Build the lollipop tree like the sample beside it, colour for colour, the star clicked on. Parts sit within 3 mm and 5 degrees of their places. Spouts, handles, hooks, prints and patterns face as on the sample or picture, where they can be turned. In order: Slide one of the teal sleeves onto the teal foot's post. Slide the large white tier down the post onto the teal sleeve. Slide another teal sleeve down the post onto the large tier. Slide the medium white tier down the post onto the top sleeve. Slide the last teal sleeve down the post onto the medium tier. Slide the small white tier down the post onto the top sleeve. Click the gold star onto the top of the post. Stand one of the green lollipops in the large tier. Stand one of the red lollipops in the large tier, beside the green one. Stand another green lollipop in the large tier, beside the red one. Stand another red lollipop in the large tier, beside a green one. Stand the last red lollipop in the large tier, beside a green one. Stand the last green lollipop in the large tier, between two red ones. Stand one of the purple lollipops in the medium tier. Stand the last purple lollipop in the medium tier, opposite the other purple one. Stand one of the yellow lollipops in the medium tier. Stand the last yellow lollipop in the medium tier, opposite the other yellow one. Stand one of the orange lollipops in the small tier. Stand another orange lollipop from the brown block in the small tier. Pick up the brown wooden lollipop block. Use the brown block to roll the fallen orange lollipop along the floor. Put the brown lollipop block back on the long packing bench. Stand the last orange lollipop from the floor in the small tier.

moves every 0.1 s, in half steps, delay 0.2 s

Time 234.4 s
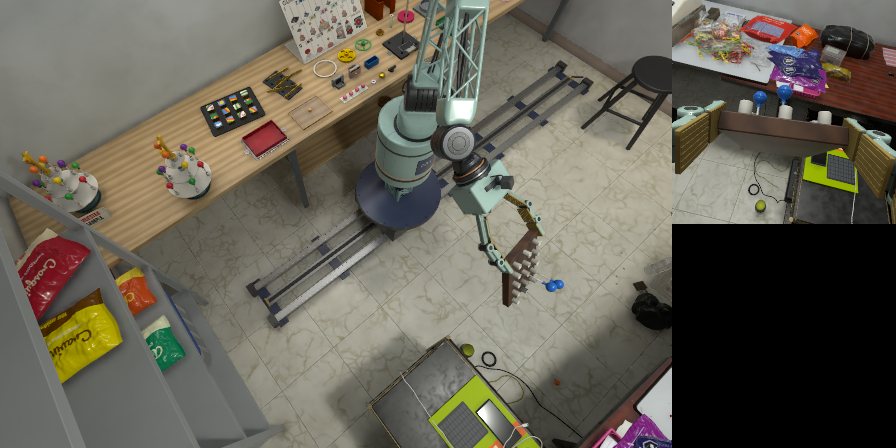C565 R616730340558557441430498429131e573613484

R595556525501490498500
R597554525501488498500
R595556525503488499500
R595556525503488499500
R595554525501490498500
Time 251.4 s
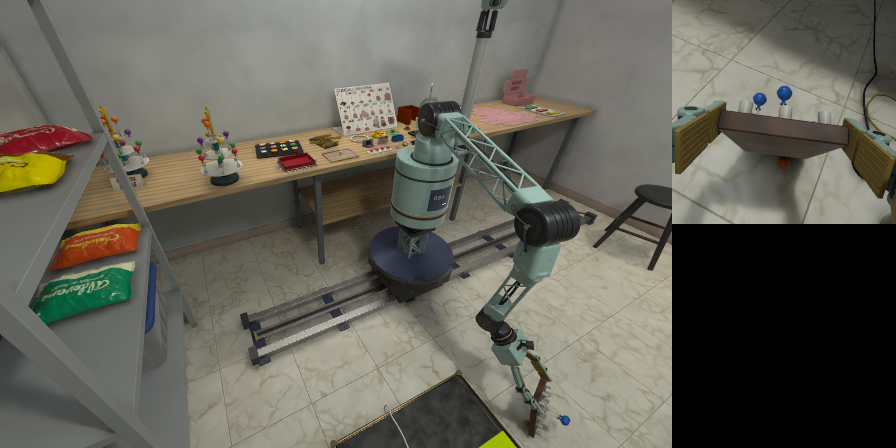C536 R692797387554567448431500428131e648623422

R486498524500498498500
R489500519
R492498513500498500500
R494498511500498500500
R497494510
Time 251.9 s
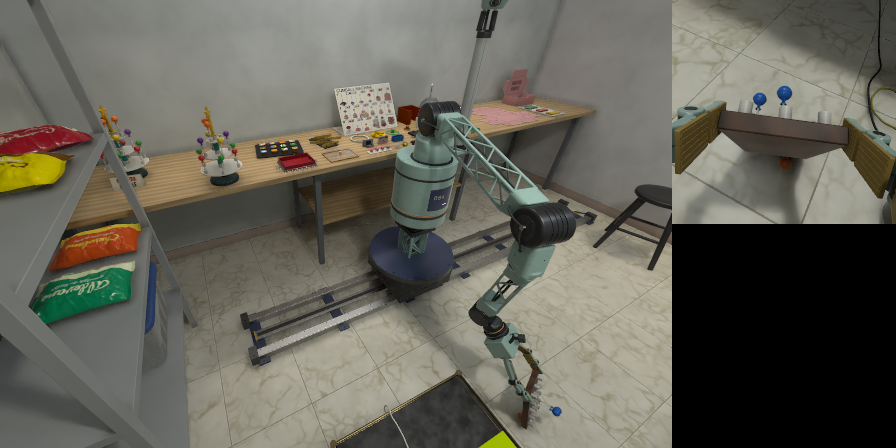C536 R688798393555566449432500427131e645624422

R497484506
R498468500
R501444496498498498500
R501426494499498496500
R501424492497500495500
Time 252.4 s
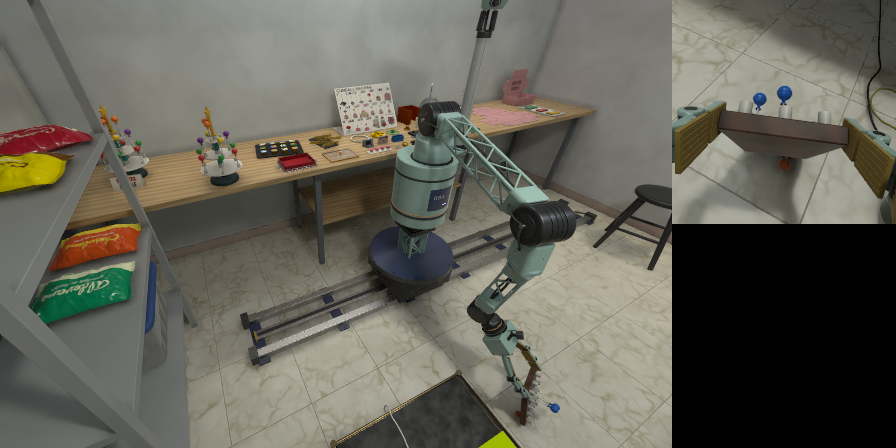C536 R687793395555567450433500426131e644618420

R501434494
R501452496497498495500
R500470498
R500486498
hold
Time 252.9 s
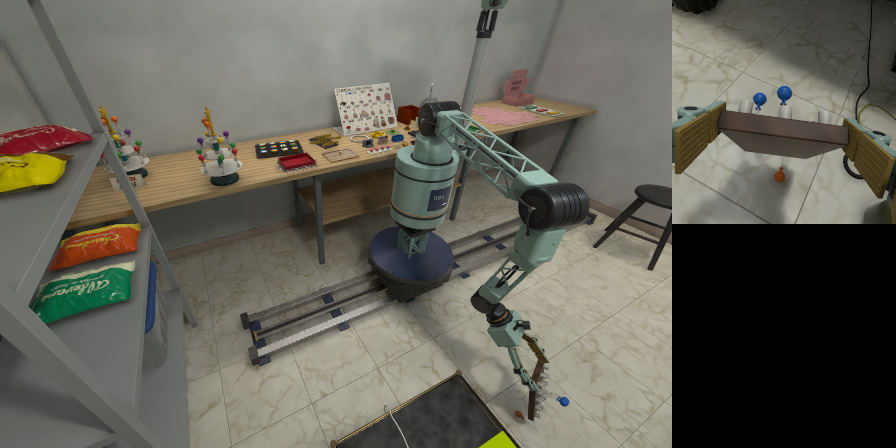C536 R688777394557565449433500426131e643605419

R498498500
hold
hold
hold
R498480502
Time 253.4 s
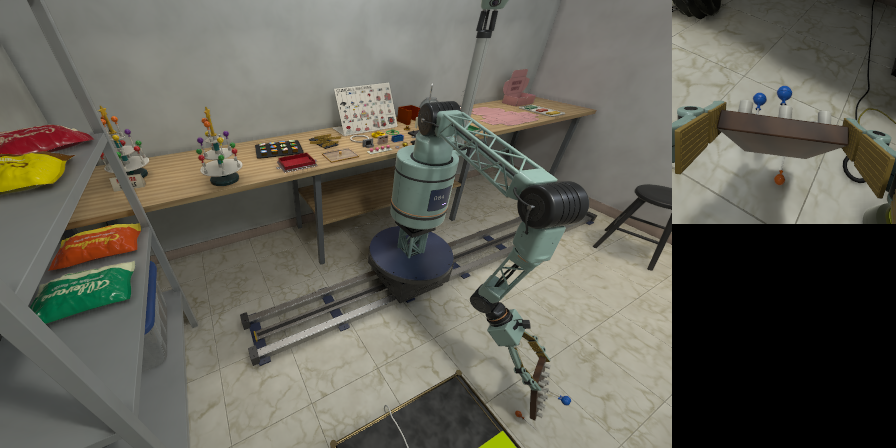C536 R687776393557564449433500425131e643605418

R497460504
R493428505
R493406507498500498500
R491390509
R491388507
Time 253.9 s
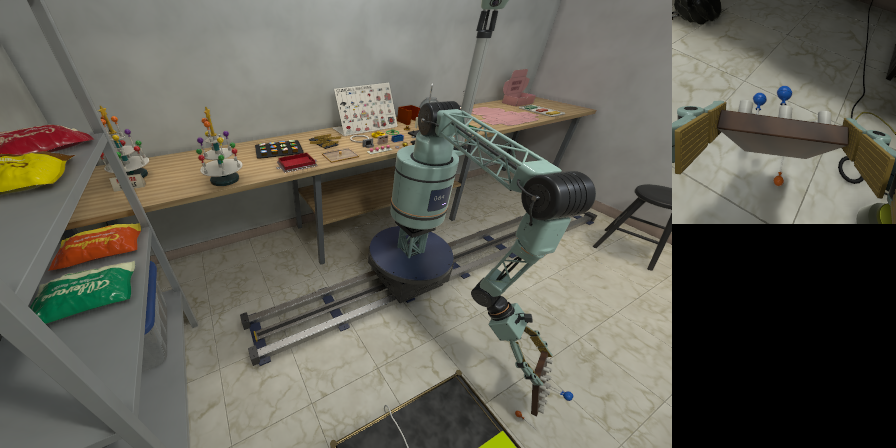C536 R686762395557564448433500426131e642592418

R491386507497500495500
R491388509
R491388509
R491386509499498496500
R491386509
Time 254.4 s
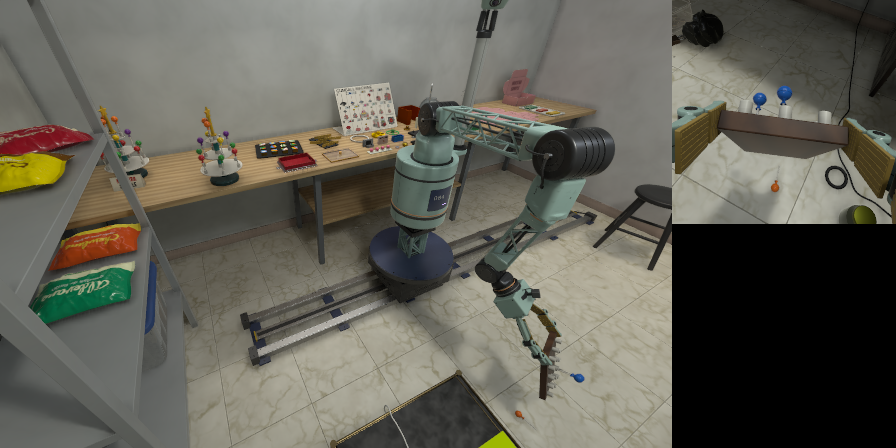C536 R684733397557563447432500427131e640563420

R491386509497500495500
R491386507
R491386507497500495500
R489386506497498495500
R487386506
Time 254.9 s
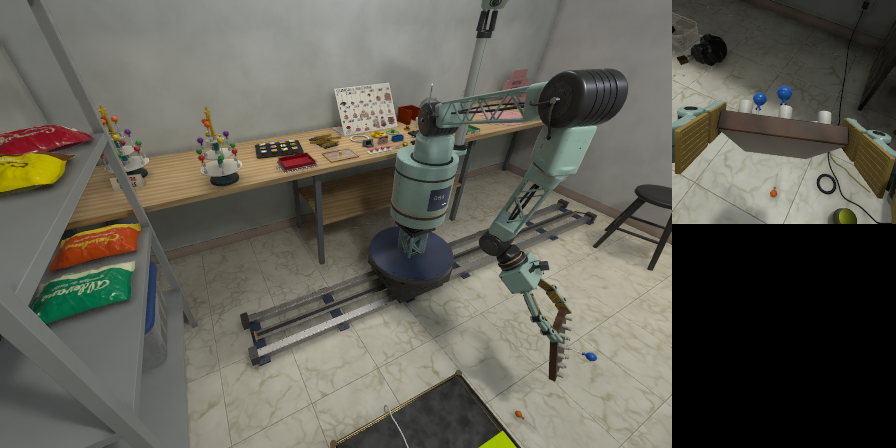C536 R681703400557562447432500427131e635533428

R487388508497500495500
R483388508
R479388507494502497500
R473388508
R469392505497502495500
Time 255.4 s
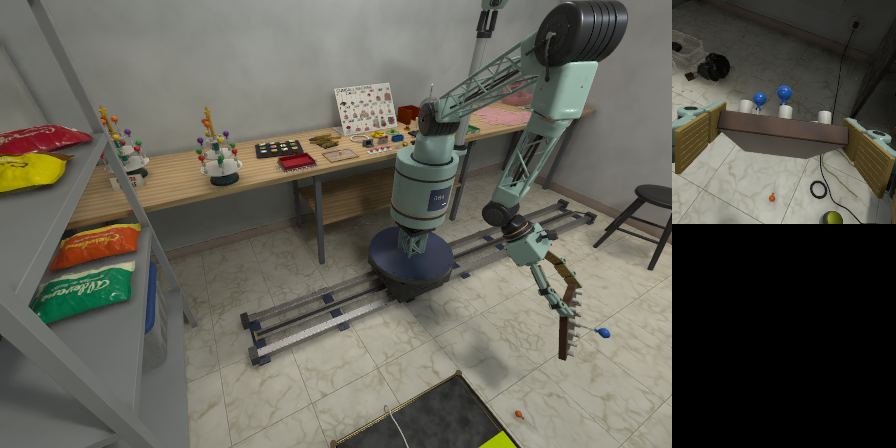C536 R676673402558561446432500427131e628503443

R465392505497504495500
R461394504497504495500
R457394504494504497500
R453396503494504497500
R449398505494506497500
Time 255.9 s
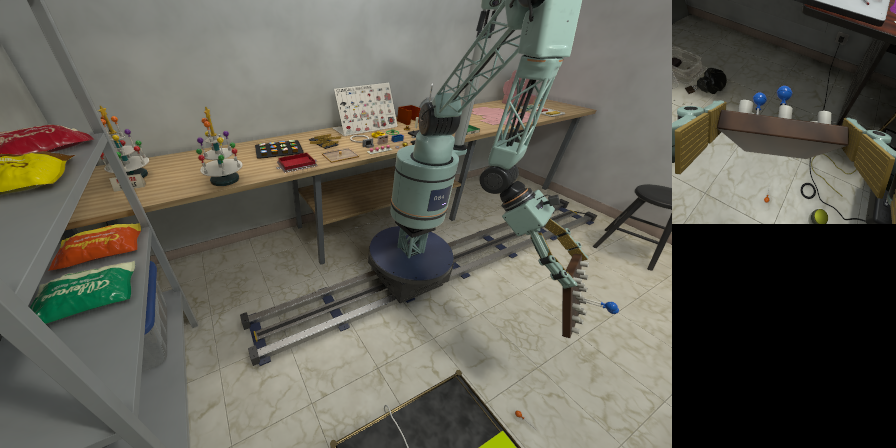C536 R667645404557560444430500429131e618477464

R445400502497508495500
R441402501497508495500
R435404501494508497500
R433406500494508497500
R431412500494508497500
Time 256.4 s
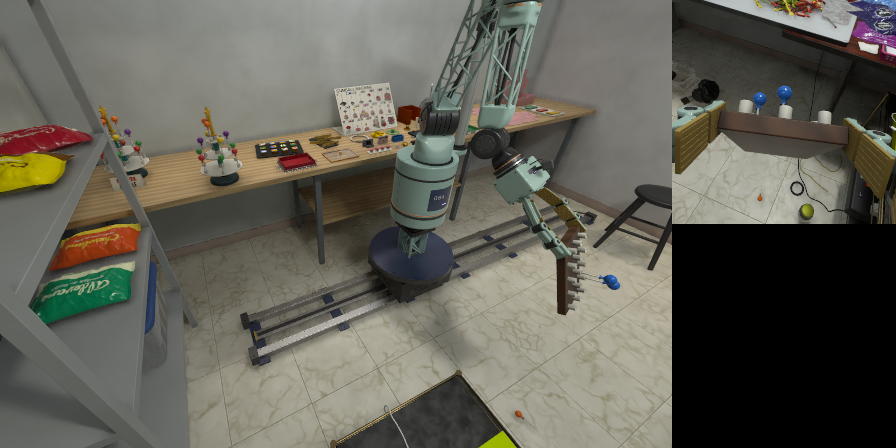C536 R651619405555558440426501433131e606456489

R427414499494510497500
R423416499494510499500
R421418498494510499500
R419420498494512497500
R419420498494512497500
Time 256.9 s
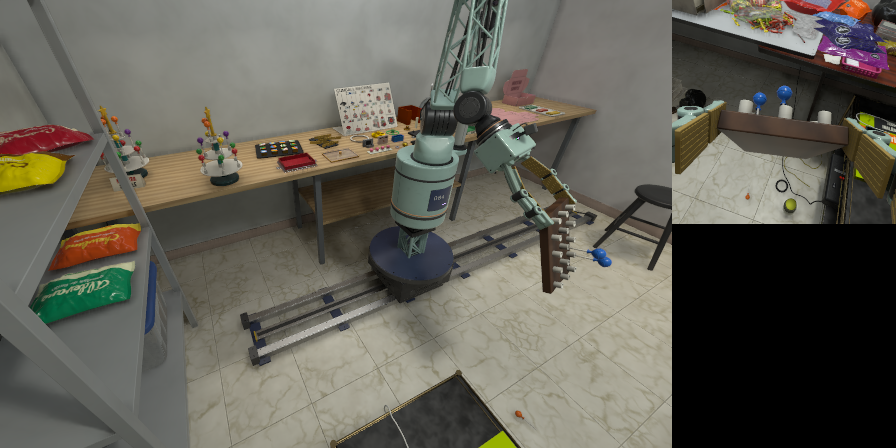C536 R634599405551557436422500438131e600446509

R417422498494512499500
R415422498496512499500
R418422496494512497500
R417422498494512497500
R417422498494512499500
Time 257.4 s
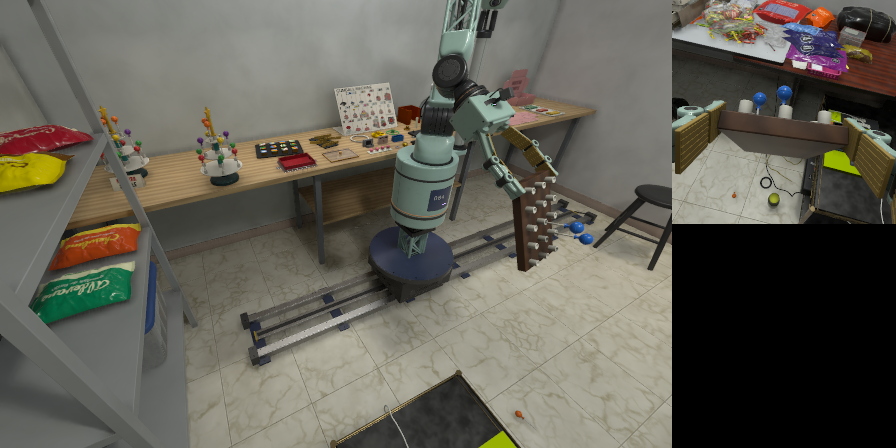C536 R609576405546556430416501446131e595437534

R419424498494510499500
R430432496494510499500
R444446496494510499500
R462462496
R476474498496504499500
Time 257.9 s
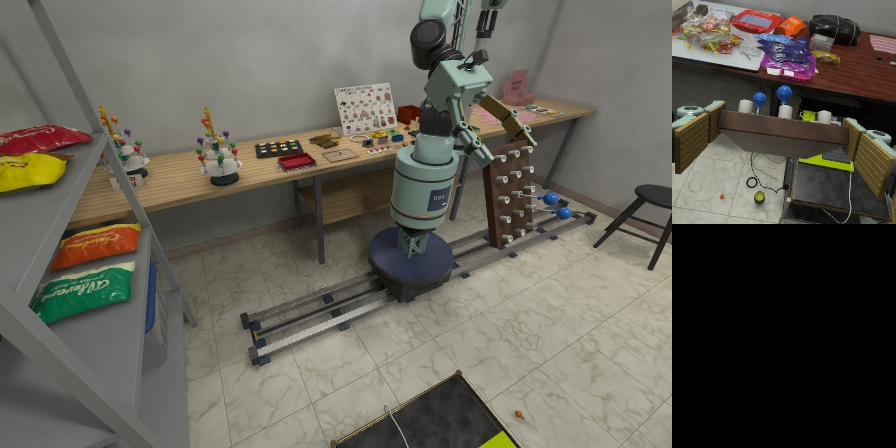C536 R590558405540554426412501453131e595434547

R488488498
hold
hold
hold
R485492506498504498500
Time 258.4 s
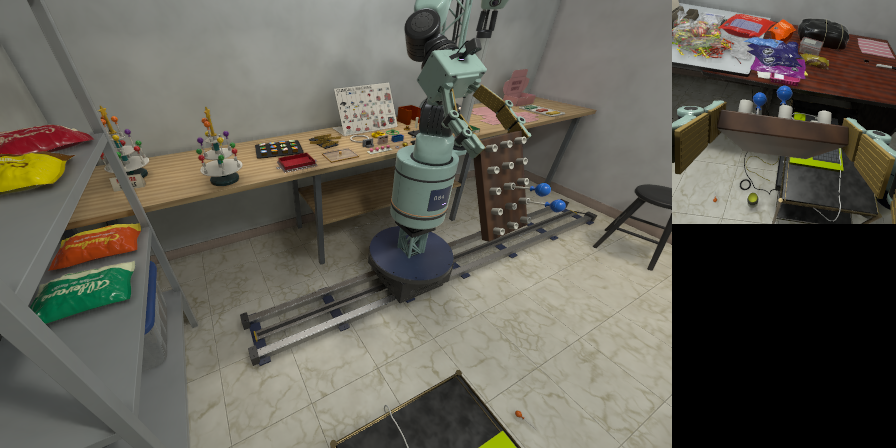C536 R586555405539553425411500454131e595434548

R466484513498506498500
R439474527496510499500
R416468534496514499500
R403462542496516499500
R399464542498518500500
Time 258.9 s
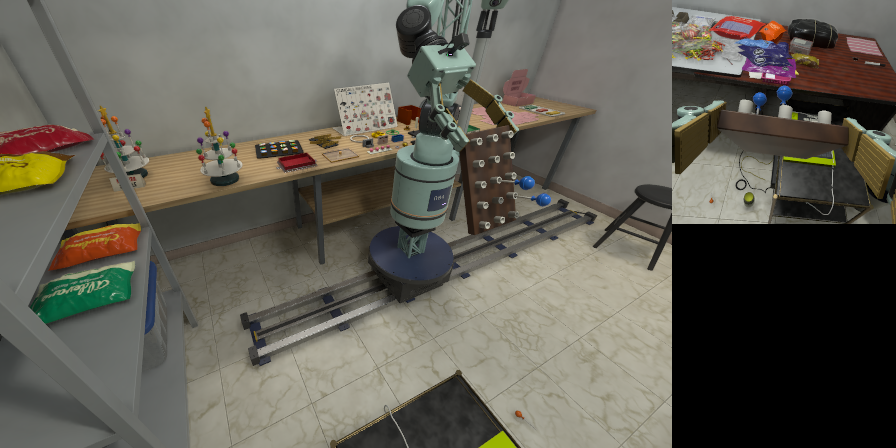C536 R574551410534552421408500460131e595433554

R401462540498518502500
R401462540496518501500
R401462540496520499500
R399462542496520499500
R400460544496518501500
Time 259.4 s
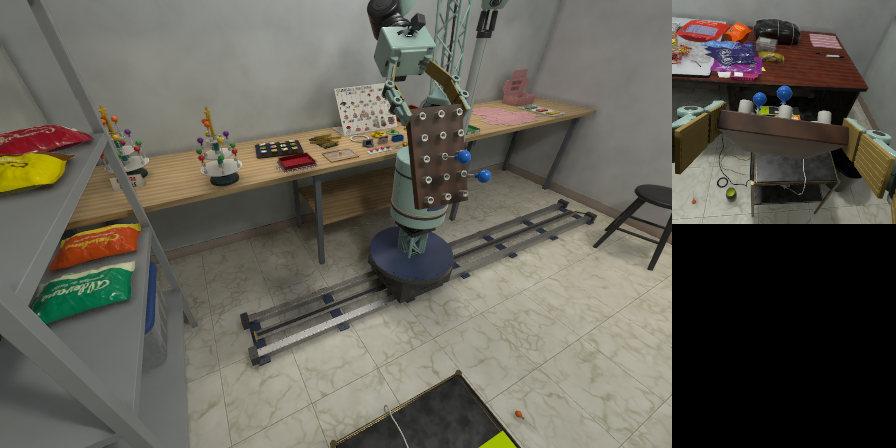C536 R548542421523550417403501474131e596432562

R400462544496518501500
R400464546496520501500
R402466550496520501500
R405466555496520501500
R405468557498520500500
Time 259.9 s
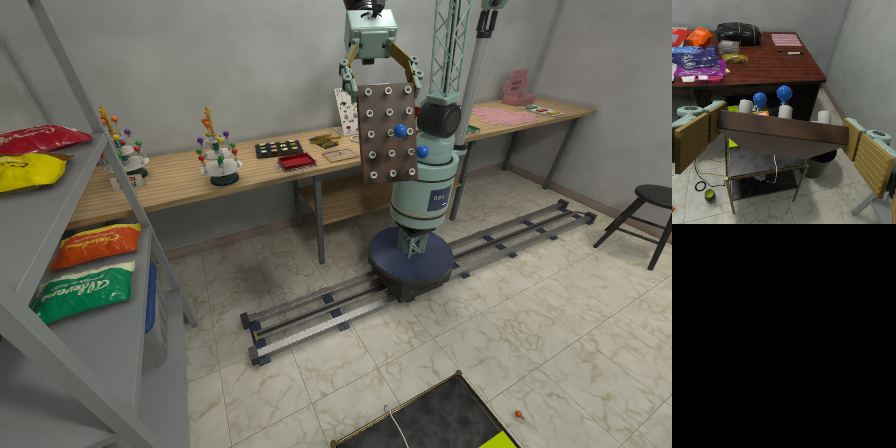C536 R522532433509548413401500490131e596431567

R406468561498522502500
R408470563496522501500
R411470568496522501500
R413474570498520502500
R416476573498520502500
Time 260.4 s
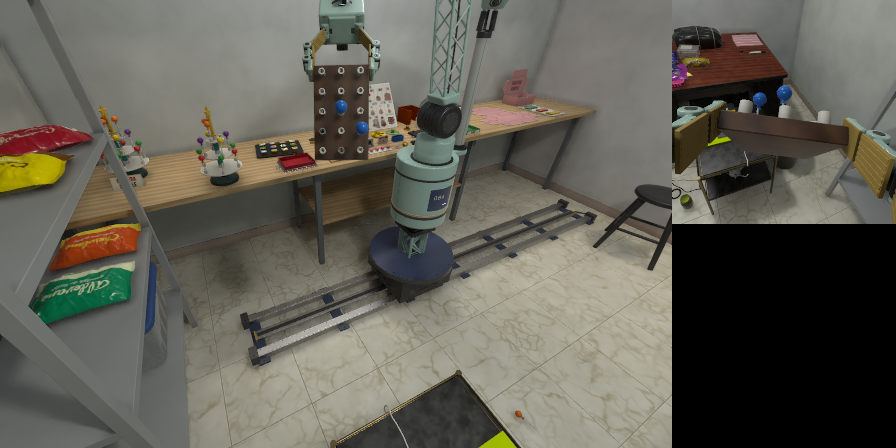C536 R497525450494547412400501507131e596431571

R418476577496520501500
R420478579496520501500
R421480581498522502500
R423482584498522502500
R426484588498522502500
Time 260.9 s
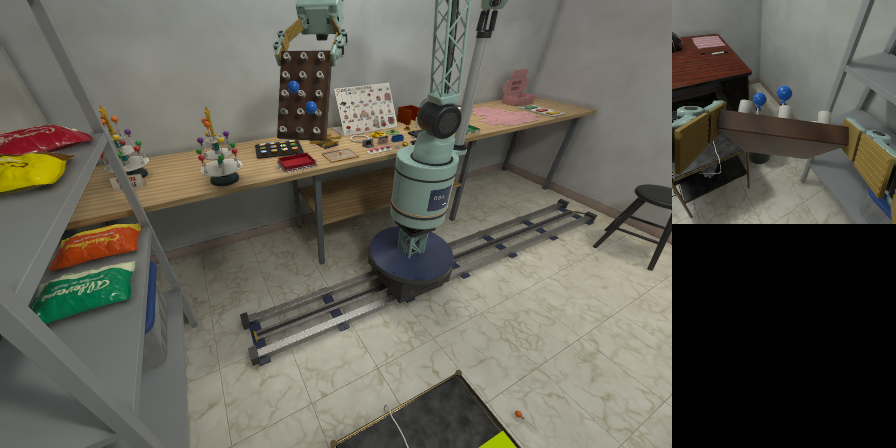C536 R478520468481545413402501521131e596431573

R428486588498520502500
R430484589497520504500
R430486591497520504500
R432488591498522502500
R432488593498522502500
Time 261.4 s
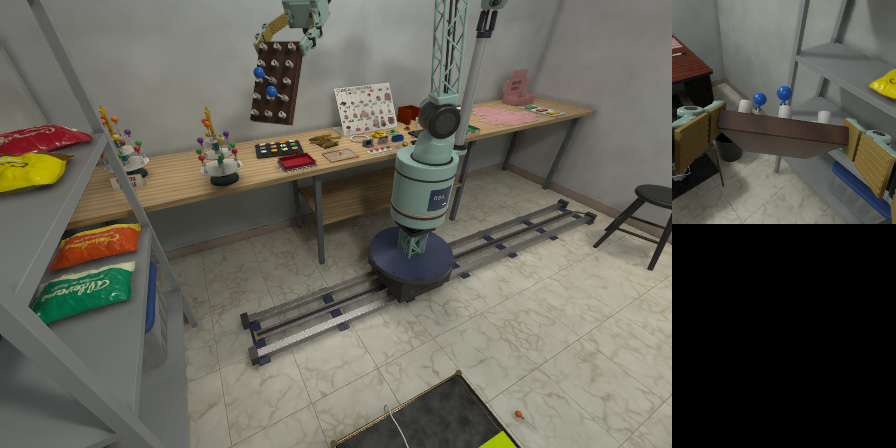C536 R458516492466544417407501538131e595431575

R434488593498520502500
R433490595498520502500
R435492596497520504500
R437494596497522504500
R439494596497522504500
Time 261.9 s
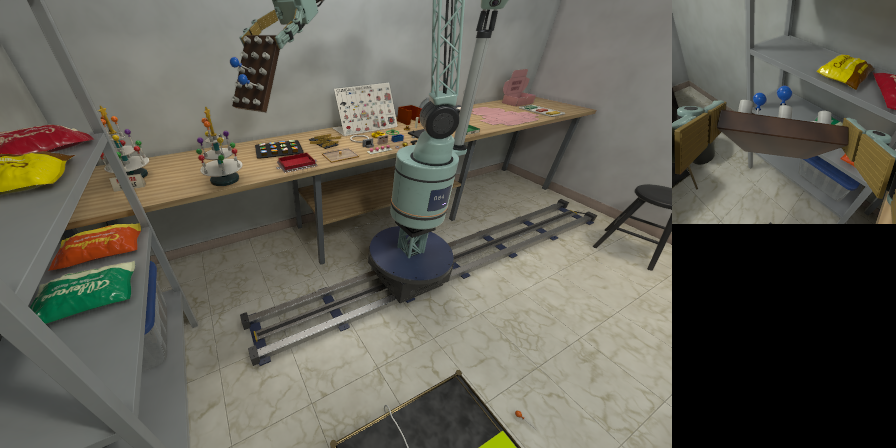C536 R439513519451543424416501554131e589432579

R441496596498520502500
R441498598497520504500
R441498600497520504500
R443498601497520504500
R445500601497520504500
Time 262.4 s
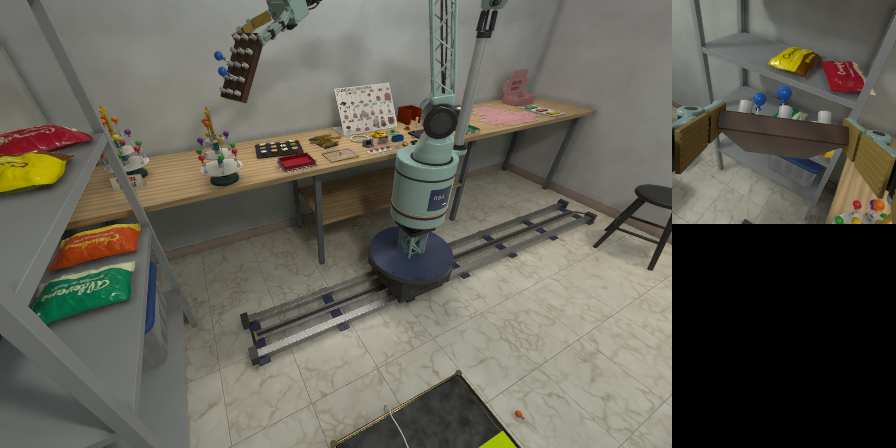C536 R424513545439540432426501567131e582433583

R447502599497520504500
R455500588497518504500
R463500573497516504500
R472502550497512504500
R485500530498508502500
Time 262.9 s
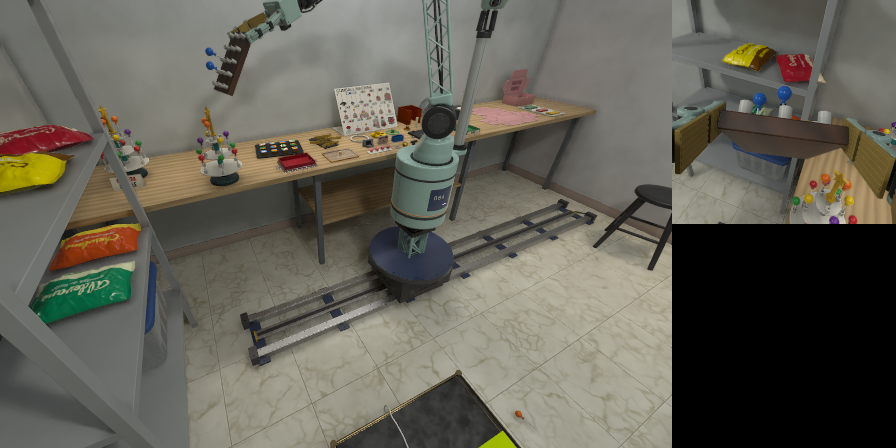C536 R411514570429538441437501577131e575435588

R494498513
hold
R500498500500502502500
hold
R500498500499500504500
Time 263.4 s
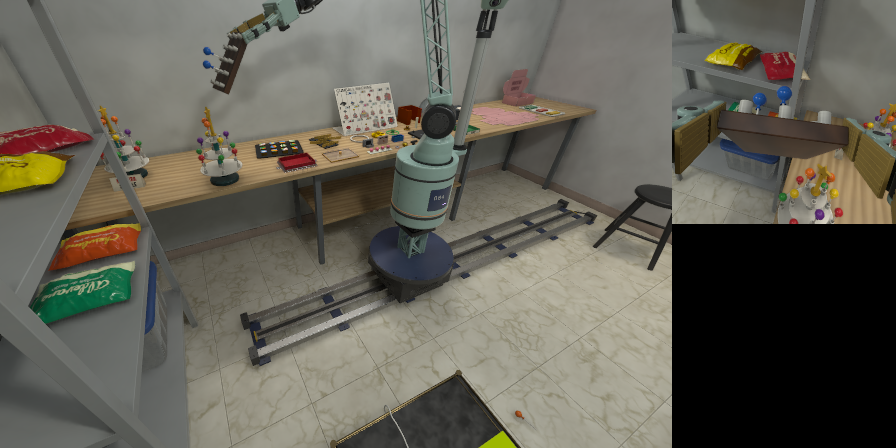C536 R409514574427538444440501580131e574435589

hold
hold
hold
R500498500498500502500
R497500508
R489504521498502502500
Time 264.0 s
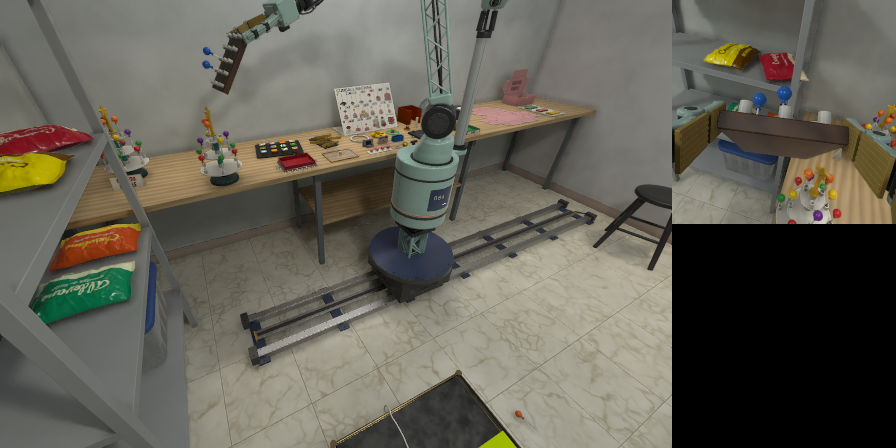C536 R409514574426538444440500580131e574435589

R474510541498504502500
R456518562497506504500
R444524581499508504500
R442528589497508504500
R440526588497510504500
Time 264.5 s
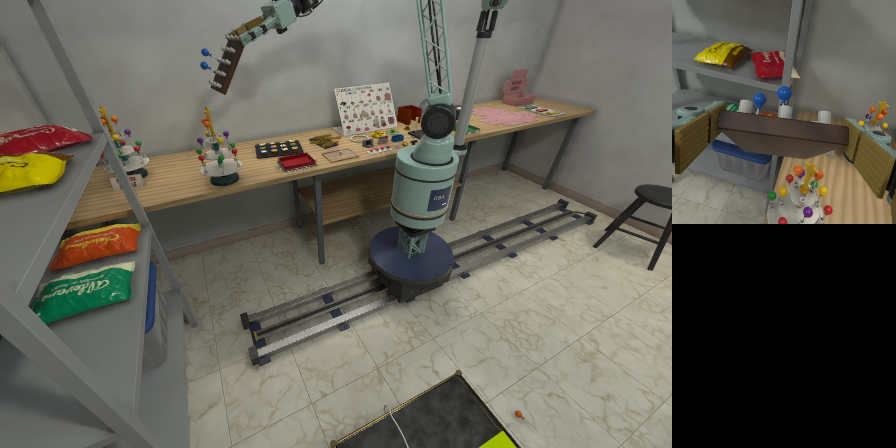C536 R402517584424537446442501581131e565438594

R440526588499512504500
R441526586499512504500
R440524588499512504500
R438526588497510504500
R439528586497510504500
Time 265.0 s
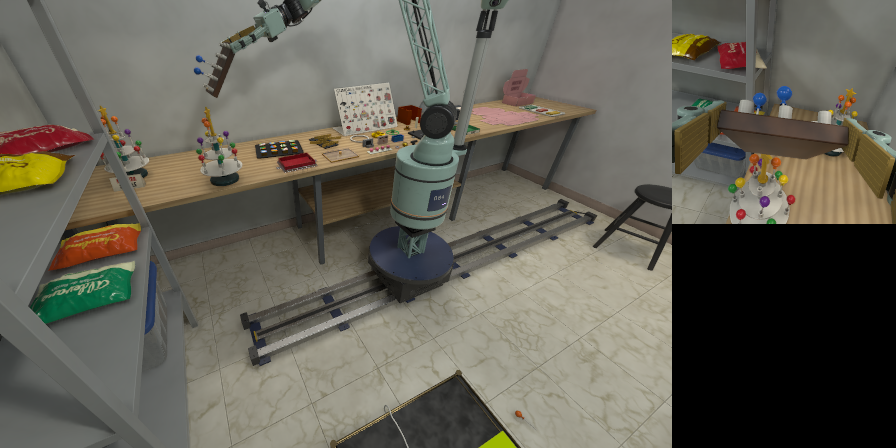C536 R387524605421536451447501585131e552443603

R436534579497510506500
R433540571499510506500
R426550560499510506500
R425560545499510504500
R423568529
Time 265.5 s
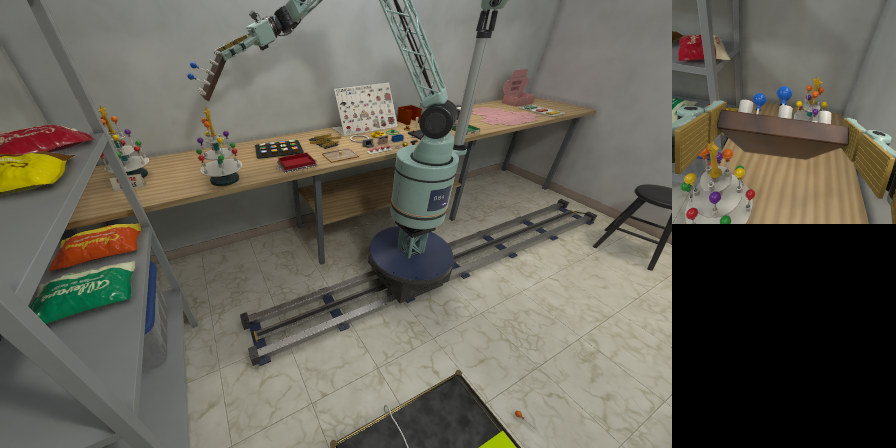C536 R370533627418535455453501588131e535454616

R425572513497506504500
R425576501497506504500
R429580487
R433580478
R431580474
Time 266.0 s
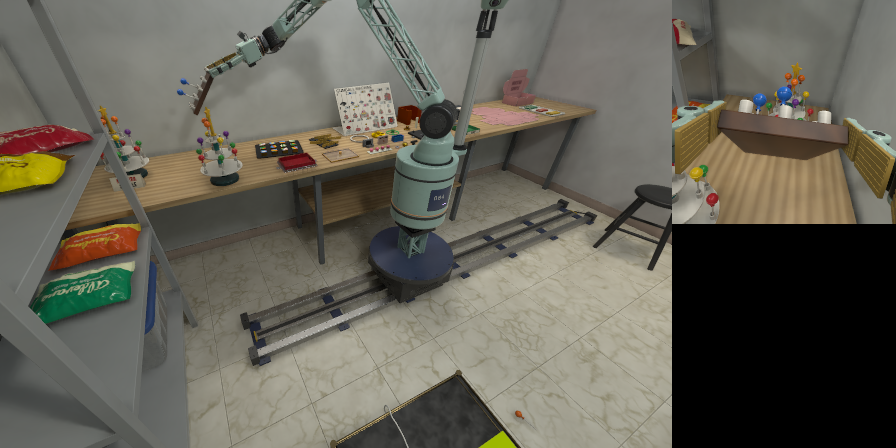C536 R348554634415534459457501590131e512472624

R431580472500502502500
R433580472
R433580472
R433580474
R433580472
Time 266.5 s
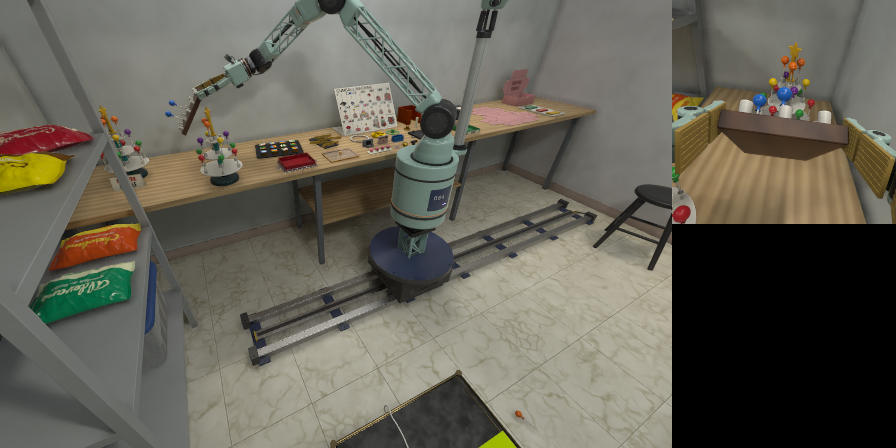C536 R329576628415534460458500591131e494489624

R439578475
R447574476
R453572477
R459570480500502502500
R464566483
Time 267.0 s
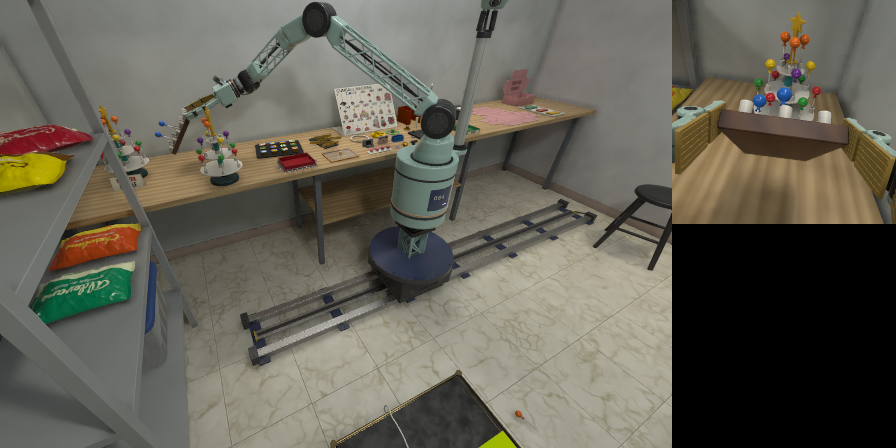C536 R314596622415534460458501591131e481505623

R474558484
R484550487
R491534491
R497524495
R500510498
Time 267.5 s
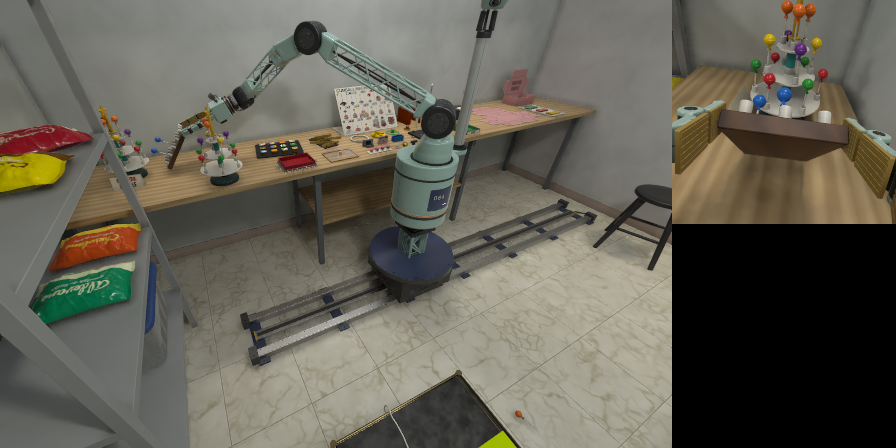C536 R306615619414534461458500591131e471521622

R502504500
hold
hold
hold
hold
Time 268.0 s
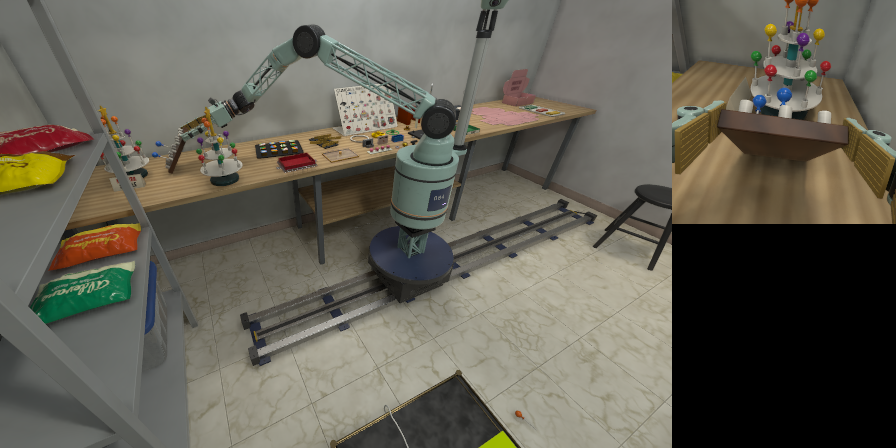C536 R305617618415534461458500591131e471522622

R500496500
hold
R500496502
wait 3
R502504500
R506512503
R519522509
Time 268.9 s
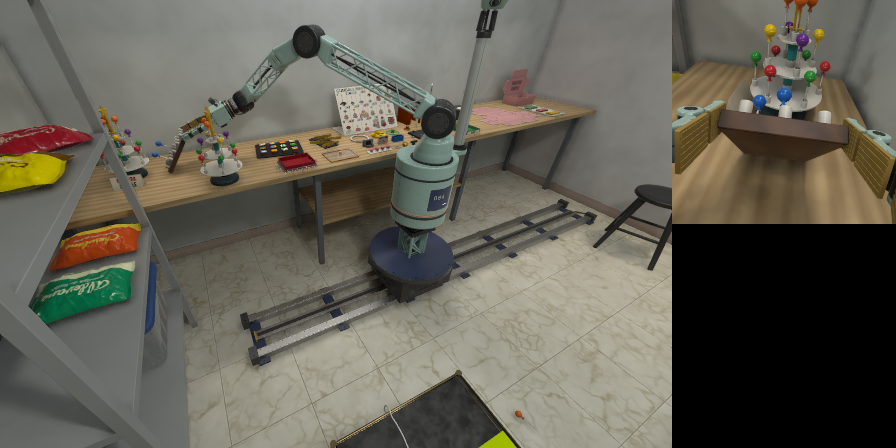C536 R305617618415534461458500591131e471522622

R532528513
R536536515
R534540515
R530544513
R529548510
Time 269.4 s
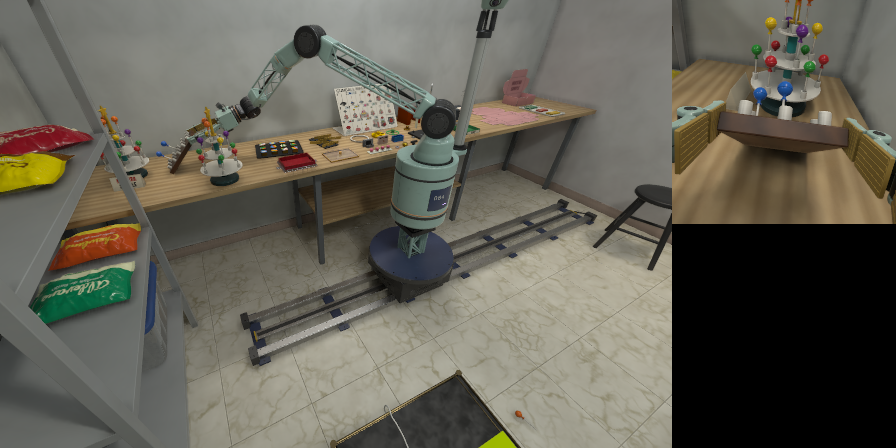C536 R313624622413531461459500591131e472522625

R527550510
R523552509
R521552507
R519548507
R517548507
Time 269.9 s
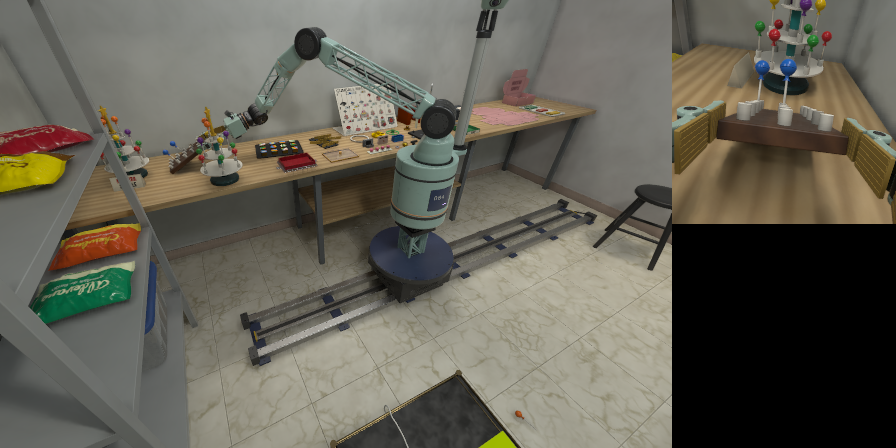C536 R320636625414532461459500591131e471526629

R516552504
R512552504
R510548501
R506542503
R504536501
